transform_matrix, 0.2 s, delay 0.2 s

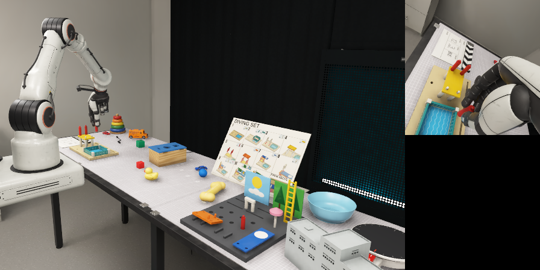R 519 485 181, 2 -6 -100, 26 97 -5, 3, tips 21 53 176, 34 79 178, 9 75 178, -14 59 83, -30 58 76. Base. Camera -280 -1204 587, 67 70 -25, 73 -68 3
matrix: -0.966 0.256 0.017 0.519 0.255 0.965 -0.058 0.485 -0.031 -0.051 -0.998 0.181; gripper: 0.003; thumb: 0.021 0.053 0.176; index: 0.034 0.079 0.178; middle: 0.009 0.075 0.178; ring: -0.014 0.059 0.083; little: -0.030 0.058 0.076
base: 0.000 0.000 0.000

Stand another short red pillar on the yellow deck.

matrix: -0.984 0.175 0.024 0.521 0.174 0.984 -0.041 0.556 -0.031 -0.036 -0.999 0.171; gripper: 0.000; thumb: 0.021 0.057 0.175; index: 0.033 0.076 0.177; middle: 0.009 0.074 0.177; ring: -0.014 0.060 0.083; little: -0.030 0.057 0.076
